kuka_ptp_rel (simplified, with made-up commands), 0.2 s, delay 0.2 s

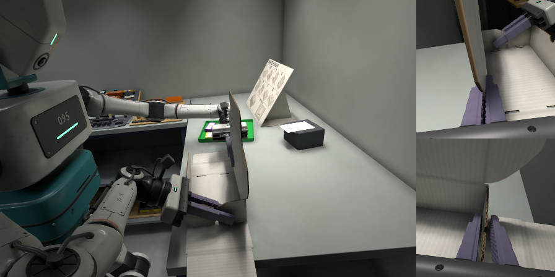R joints 76 32 -103 125 8 -90 101, 530 -94 34, 87 1 -49, 0 -100 0, 16. L joints 60 38 -57 59 131 -76 -85, 573 122 59, 0 -93 -37, -100 -1 0, 3. Torso joints 311. Base. Camera 509 -562 467, -2 91 -42, 100 -2 -10

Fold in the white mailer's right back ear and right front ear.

R: PTP_REL {A1 0.04, A2 0.02, A3 0.04, A4 0.04, A5 0.07, A6 0.14, A7 -0.09}
R: GRIP(0.2)
L: PTP_REL {A1 -0.04, A2 0.01, A3 0.06, A4 -0.01, A5 -0.03, A6 0.07, A7 -0.15}
L: GRIP(0.0)
